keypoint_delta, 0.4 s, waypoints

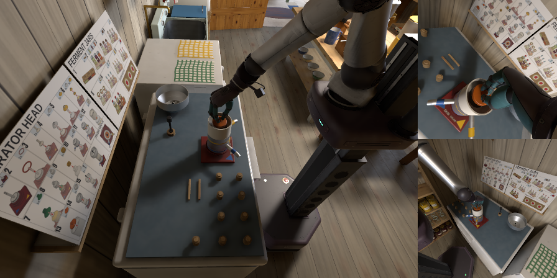R 65 580 593, -2 100 -1, -95 -2 -32, 4, tips 15 35 124, 25 55 126, 6 54 125, -10 43 56, -22 41 51. Base. Camera 801, 3 77 64, 100 -4 0

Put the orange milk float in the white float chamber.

R505505507490500489498499492t503512496i497489496m500497498r500500500l501500500 B500500500
